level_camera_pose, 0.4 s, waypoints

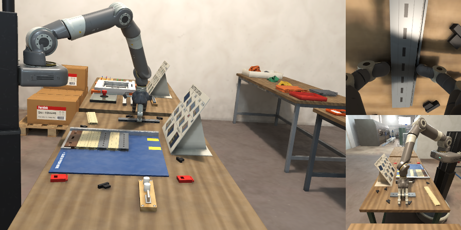R -152 535 2064, -1 100 5, -12 -6 99, 46, tips 0 -36 158, 30 125 157, 0 33 160, -30 123 159. Base. Camera 541, 2 23 97, 100 -9 0
R462634766499600505488494599046t500500500i500500500m500500500r500500500 B500500500

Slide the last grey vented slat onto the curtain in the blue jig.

R462634766499600505488494599021t500507500m500493500r500502498
